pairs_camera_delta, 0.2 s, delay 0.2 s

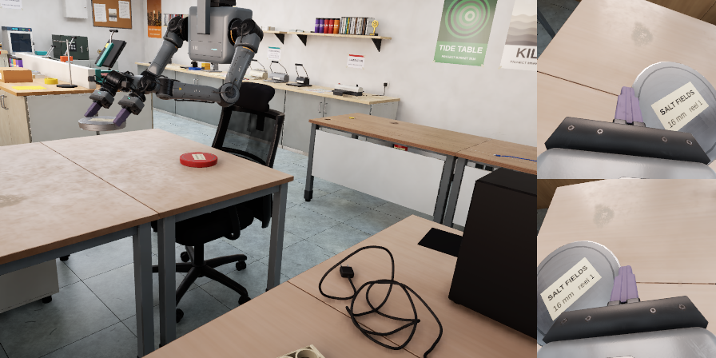R -778 -275 1799, -45 82 -35, -82 -22 53, 0. L -615 -231 1693, -48 81 -33, -80 -25 55, 0. Base. Camera 607, 6 -95 -32

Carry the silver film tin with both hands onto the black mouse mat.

R: position x=+10 y=-1 z=-8 rotation rx=-1.1 ry=-1.1 rz=-1.1 | L: position x=-9 y=-6 z=+6 rotation rx=+0.3 ry=+1.1 rz=+1.6 grip=+1 | base forward=+19 left=+42 turn_left=+5.2
